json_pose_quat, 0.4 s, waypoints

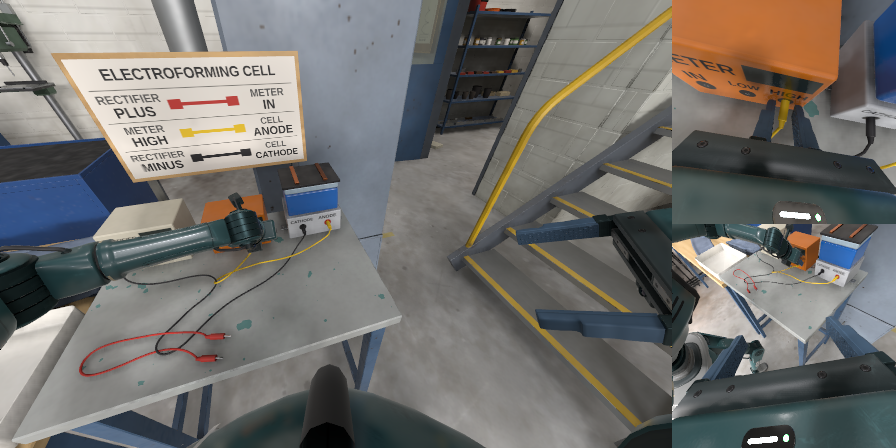R 275 -241 281, 37 77 -52, 92 -40 7, 110. L 597 211 50, 66 18 -73, 26 -96 0, 24. Base. Camera 115 -2 488, 78 -2 -63, -3 -100 0
{"right": {"position": [0.275, -0.241, 0.281], "rotation": [0.243, -0.721, -0.492, -0.423], "gripper": 0.110}, "left": {"position": [0.597, 0.211, 0.050], "rotation": [0.050, -0.921, -0.123, -0.367], "gripper": 0.024}, "base": [0.000, 0.000, 0.000]}

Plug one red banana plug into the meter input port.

{"left": {"position": [0.586, 0.208, 0.062], "rotation": [0.052, -0.921, -0.123, -0.367], "gripper": 0.028}}
